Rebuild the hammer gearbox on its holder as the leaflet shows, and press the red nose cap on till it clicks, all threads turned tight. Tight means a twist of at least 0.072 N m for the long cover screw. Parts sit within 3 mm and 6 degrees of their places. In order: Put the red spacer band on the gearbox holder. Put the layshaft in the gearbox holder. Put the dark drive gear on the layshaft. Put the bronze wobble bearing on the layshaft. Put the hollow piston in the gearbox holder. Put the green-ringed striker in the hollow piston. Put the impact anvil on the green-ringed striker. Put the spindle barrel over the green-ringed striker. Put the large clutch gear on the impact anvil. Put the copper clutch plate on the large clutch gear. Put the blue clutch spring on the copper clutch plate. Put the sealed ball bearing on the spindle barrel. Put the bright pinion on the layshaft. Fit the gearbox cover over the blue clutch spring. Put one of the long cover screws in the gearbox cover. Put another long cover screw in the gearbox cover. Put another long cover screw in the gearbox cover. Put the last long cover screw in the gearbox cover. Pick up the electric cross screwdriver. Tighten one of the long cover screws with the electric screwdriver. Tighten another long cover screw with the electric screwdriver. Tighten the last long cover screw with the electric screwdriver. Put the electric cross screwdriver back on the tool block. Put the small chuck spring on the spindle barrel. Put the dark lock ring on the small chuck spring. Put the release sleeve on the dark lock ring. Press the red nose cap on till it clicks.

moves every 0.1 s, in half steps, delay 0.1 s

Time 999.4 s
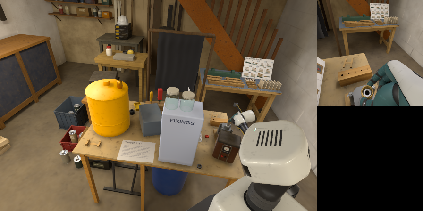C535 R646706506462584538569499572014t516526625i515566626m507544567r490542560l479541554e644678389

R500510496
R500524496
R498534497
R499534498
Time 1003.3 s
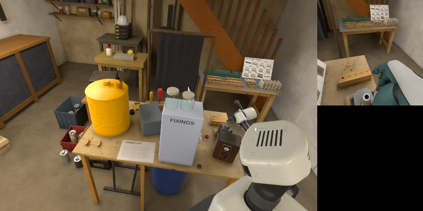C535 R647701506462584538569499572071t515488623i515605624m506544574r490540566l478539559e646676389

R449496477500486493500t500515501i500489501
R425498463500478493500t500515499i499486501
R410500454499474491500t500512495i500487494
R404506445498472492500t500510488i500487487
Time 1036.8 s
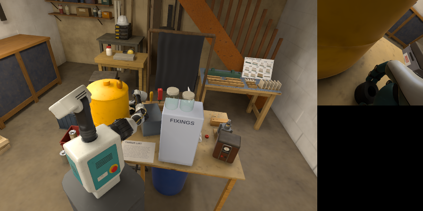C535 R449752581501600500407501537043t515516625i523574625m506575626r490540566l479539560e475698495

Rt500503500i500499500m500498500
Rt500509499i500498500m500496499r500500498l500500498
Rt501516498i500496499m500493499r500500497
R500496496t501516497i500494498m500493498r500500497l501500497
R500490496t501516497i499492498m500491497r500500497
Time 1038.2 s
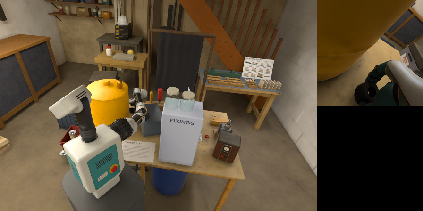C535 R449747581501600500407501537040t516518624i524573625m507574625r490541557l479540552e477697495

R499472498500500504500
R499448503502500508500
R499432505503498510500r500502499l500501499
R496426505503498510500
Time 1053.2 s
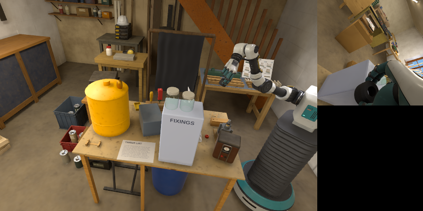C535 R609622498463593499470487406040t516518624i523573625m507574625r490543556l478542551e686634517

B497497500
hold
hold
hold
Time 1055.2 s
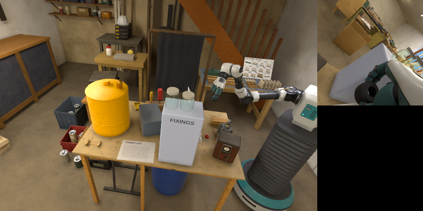C535 R606660508471595487464477410040t515518624i523573625m507574625r490543556l478542551e681677542

R564576502504488488500
R570570496506486487500
R575568493508486486500
R577564492510486485500
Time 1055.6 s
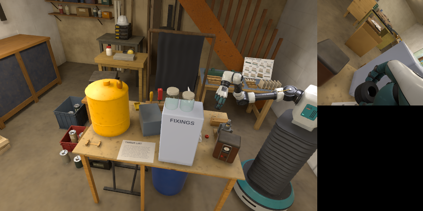C535 R619678508480597489470483406040t515518624i523573625m507574625r490543556l478542551e686689559

R579560492510486482500
R580556494510484482500
R579552495510486482500
R567542495510488485500
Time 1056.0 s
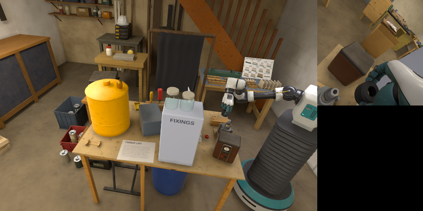C535 R635691507491600495478493403040t515518624i523573625m507574625r490543556l478542551e692693572

R549530496507492489500
R527514498503494493500
hold
R502494499500500500500
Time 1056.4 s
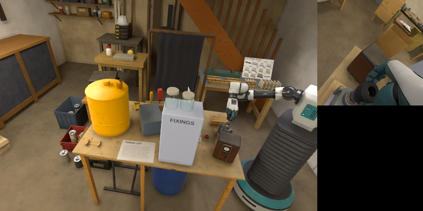C535 R646699507500600500484500401040t515518624i523573625m507574625r490543556l478542551e695694578

hold
R503496498
R503498498
R502500496502500499500
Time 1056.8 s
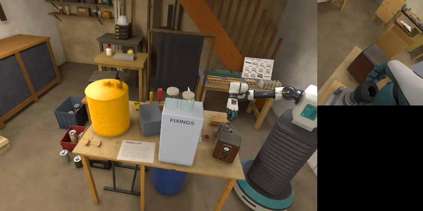C535 R646699507500600500484500401040t515518624i523573625m507574625r490543556l478542551e695694577

R502502496503504498500
R502502496502512499500
R503502498501516502500
R504502500501518502500
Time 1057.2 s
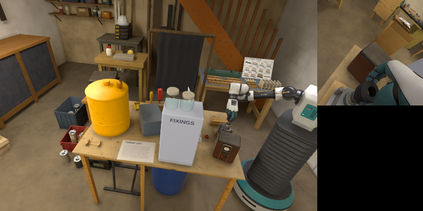C535 R646700506501600501479501402040t515518624i523573625m507574625r490543556l478542551e695695576

R503500498500520500500
R502500499500520500500
R502500499500518500500
R502500499501520502500
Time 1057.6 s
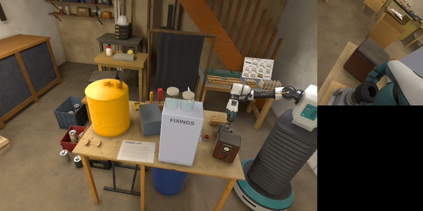C535 R646701506501600501466502406040t515518624i523573625m507574625r490543556l478542551e697695579

R503500498499520503500
R503502498498518501500
R504500500500514500500
R502498499
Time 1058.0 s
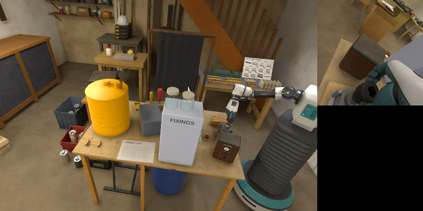C535 R646702506500600501454501411040t515518624i523573625m507574625r490543556l478542551e698695581

hold
R502496499500500500500
hold
hold
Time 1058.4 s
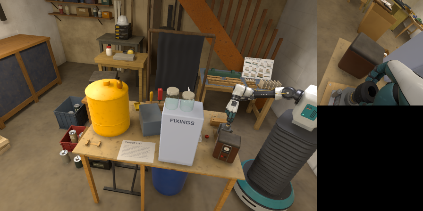C535 R646702506501600501452501412040t515518624i523573625m507574625r490543556l478542551e698695581

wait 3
R500494500
hold
R502496499t501516497
hold
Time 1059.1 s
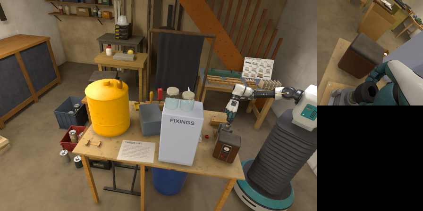C535 R646702506501600501452501412040t515518624i523573625m507574625r490543556l478542551e698695581

hold
R502510499
R502524499
R502534499
R502534499
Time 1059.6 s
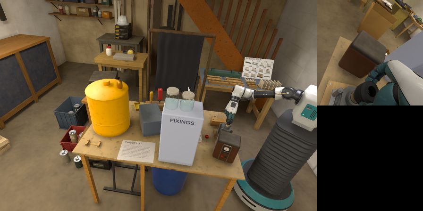C535 R646706506501600501452501412040t516518624i523573625m507574625r490543556l478542551e699696582

R503532498
R504528500
R502516499
R502504499
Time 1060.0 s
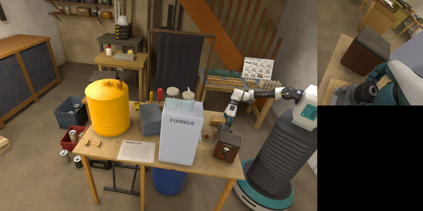C535 R646713507501600501452502412040t516518624i523573625m507574625r490543556l478542551e702697584

hold
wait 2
Rt500508499i500496500m500495499
Rt500499500i500499500m500499500
Rt500498500i500502500m500502500
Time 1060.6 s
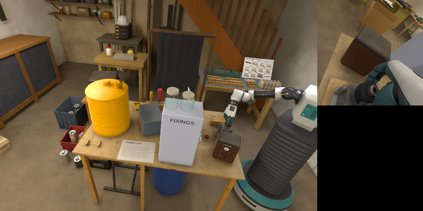C535 R646713506501600501452501412040t516518624i524573625m507574625r490543556l478542551e702698584

Rt500496500i500504500m500504500
Rt500493500i500510500m500509500r500499502l500499501
Rt499494500i500509500r500498505l501497503
Rt499497500r500499504l500499504
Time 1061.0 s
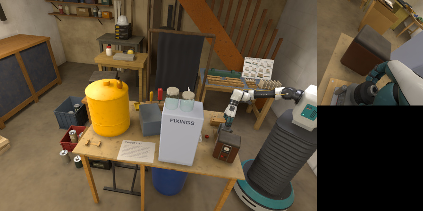C535 R646713506501600501452501412050t516513625i524578626m507579625r490543556l478542551e702698584

Rm500501500r500498506l500499503
R502484499r500499505l500501504
R502462499r500499504l501499504
R497438499r500500502l501499504
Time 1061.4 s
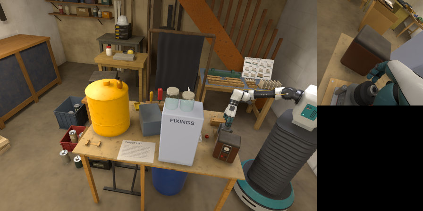C535 R646713506501600501452501412059t515510625i524584626m507583625r490540563l478540556e702697584

R490422499500498500500r500500502
R464426503500494500500r500500501
R432444508500488500500
R410472509500484500500
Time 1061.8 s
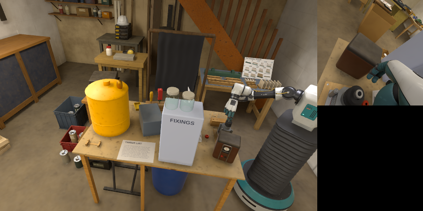C535 R642699507500600501453501412058t515510625i524584626m507583625r490540566l479539559e696697576

R399496511500482500500
R413528510501480502500
R440562508501480502500
R465588507501480502500
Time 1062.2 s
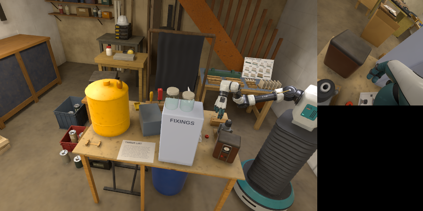C535 R623698509501600500465501406058t515510625i524584626m507583625r490540566l479539560e688696556

R478600506499482503500
R486604504499484503500
R489602502499484503500
R491602501499484503500
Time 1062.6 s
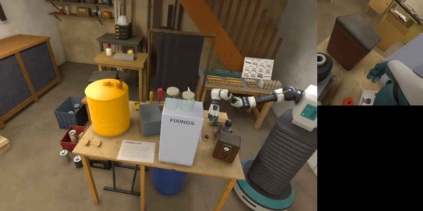C535 R616718510501600500478500402058t515510625i524584626m507583625r490540566l479539560e690700553

R491600501501484502500
R491590501501486502500
R493570500500488500500
R496542500498492501500
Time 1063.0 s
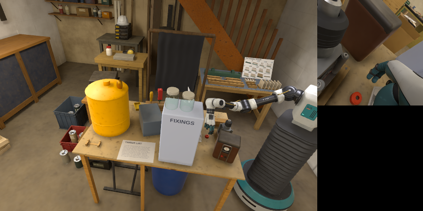C535 R614740510500600500489500401058t515510625i524584626m507583625r490540566l479539560e691703548

R501516502
hold
hold
hold
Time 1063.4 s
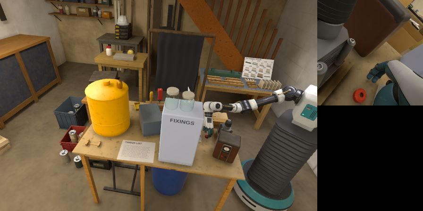C535 R613746510500600500493500400058t515510625i524584626m507583625r490540566l479539560e690703545

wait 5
Rt500505500i500495500m500495500
hold
Ri500495500m500495500
Ri500499500m500499500
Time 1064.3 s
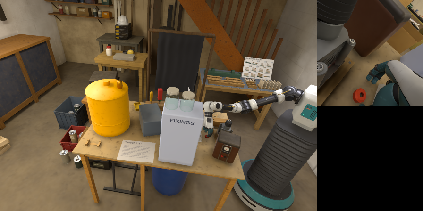C535 R613746510500600500493500400050t515514625i524579626m507579625r490540566l479539560e690703545

Rt500506499i500497499m500497499r500500499l500500499
Rt500502500i500498500m500498500r500499500l501500500
R505506501501500502500t500507499i500495499m500496499r500500499l500500499
R505524501t500498500i500501500m500501500r500500501l500500501
R504538500t500498500
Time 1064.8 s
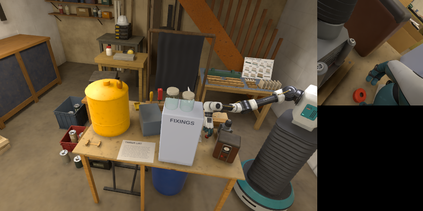C535 R613747510500600500493500400042t515518624i524576625m507576625r490540566l479539559e690703546

R504540500
R504526500
hold
R504498500
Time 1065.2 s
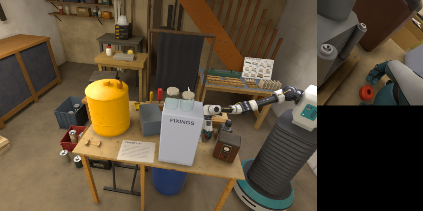C535 R613755510500600500493500400046t515517624i524577625m507577625r490540566l479539560e691704544

hold
hold
Rt500505500i500496500m500496500
R503496501
Rt500505500i500496500m500496500
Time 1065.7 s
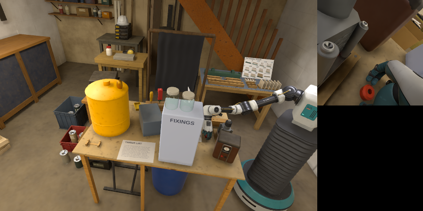C535 R613755510500600500493500400041t515519624i524575625m507575625r490540566l479539560e691705544

Rt500504500i500496500m500496500
Rt500503500i500496500m500496500
Rt500503500i500496500m500496500
Rt500503500i500496500m500496500
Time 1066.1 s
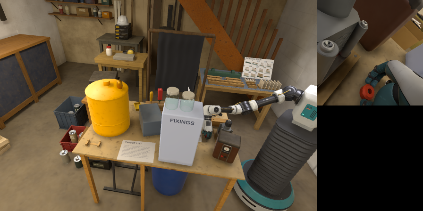C535 R613755510500600500493500400032t515524624i524570625m507570625r490540566l479539560e691704544

Rt500504500i500496500m500496500
Rt500504500i500496500m500496500
Rt500499500i500496500m500501500
R504496500t500503499i500499500m500499499
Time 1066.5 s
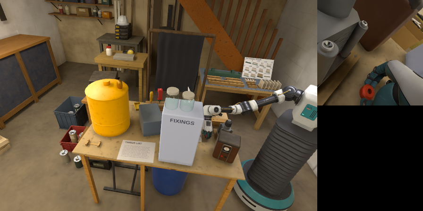C535 R613755510500600500493500400027t515525625i524566625m507567625r490540566l479539560e691704544

Rt501510497i499498499m500496498r500500498l500501498
Rt501513497i499497499m499494499r500500497l501500497
Rt500509498m499495499r500500497l501500497
R504490500t500510498i500495499r500500497l501501497
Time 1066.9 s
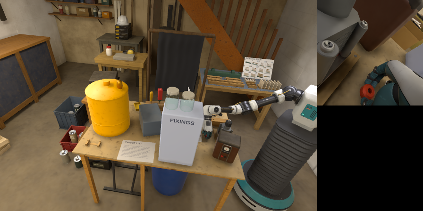C535 R613755510500600500493500400025t516527624i523567625m506567625r490540564l479539558e691704544

R504482500m500495498r500500497l501500497
R504474500r500500497l500500498
R504472500r500500497l500500498
R503476501
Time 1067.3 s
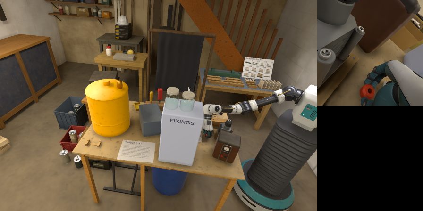C535 R613752510499600500493500400025t515527624i524566625m506567625r490540561l479539555e691704545

R503486501t501510498i499495499r500501497l500501498
hold
Rm500494498l500501498
Rt501511497r499501499
R504490500l500501499
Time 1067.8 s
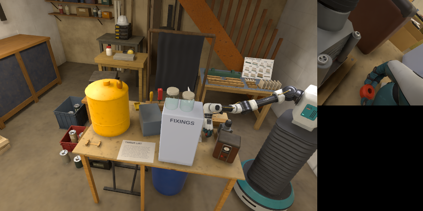C535 R613750510500600500493500400025t515527624i524566625m506567625r490541557l479541552e691704545

R507472500r500501499
R512448500500502500500
R513420499500504500500t501512497i499494498r500501499
R515400498m500493498
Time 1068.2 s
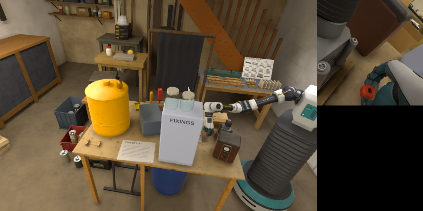C535 R614745510500600500492500400025t515527624i524566625m506567625r490542556l478542551e691704547

R515392498500502500500t501513497i499493498
R517390497500504500500t501514496r500501500
R517390497m500493497
R518390499
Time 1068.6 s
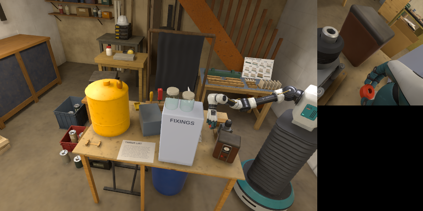C535 R616724510499600500490500401024t515527624i524566625m506567625r490543556l478542551e690701551

R522392498501502497500
R533400497499504498500
R557422494500504500500
R584452492500504500500
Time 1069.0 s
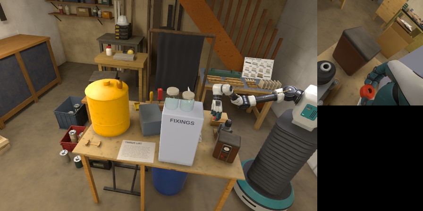C535 R620703509500600500488500401024t515527624i524566625m506567625r490543556l478542551e687694552

R599482490500504500500
R601504489
R583520490499502498500
R559526490
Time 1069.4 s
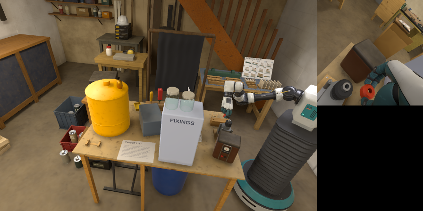C535 R638698508498600501485501401024t515527624i524566625m506567625r490543556l478542551e692696569

R531518493
R511506496499500498500
hold
hold
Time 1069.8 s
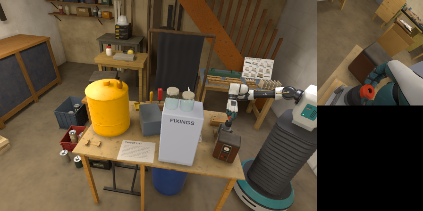C535 R646702507499600500484500401024t515527624i524566625m506567625r490543556l478542551e696694579

hold
R503500501497500499500
R503506501496500500500
R503508501497496502500
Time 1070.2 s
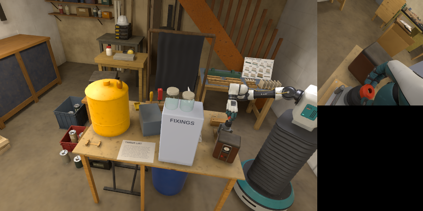C535 R646702507500600500484500401024t515527624i524566625m506567625r490543556l478542551e697694579

R502504499498490501500
R502502499500488500500
R502502496500488500500
R503500498500488500500
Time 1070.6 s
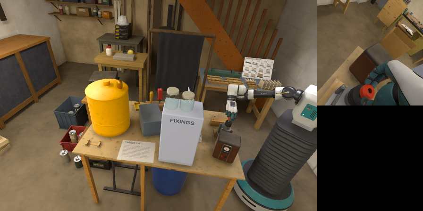C535 R646704507500600498490498401024t515527624i524566625m506567625r490543556l478542551e697694580

R502500499500488500500
R503500501501490502500
R503500501501488502500
R504500500500488500500
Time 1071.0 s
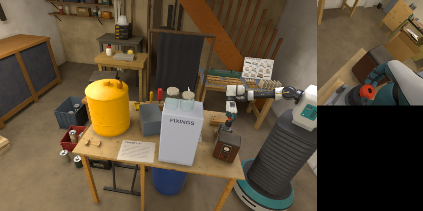C535 R646705507499600498498498400024t515527624i524566625m506567625r490543556l478542551e696695578

R503500498500490500500
R502500499500494500500
hold
hold
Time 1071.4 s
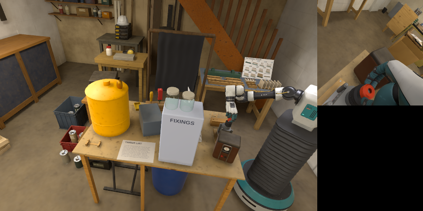C535 R646706507500600498505498400024t515527624i524566625m506567625r490543556l478542551e696696576

hold
R504500500t502522493i498488496m500489496
R504506500t503530489i497484495m500485494
R502508499m499484494
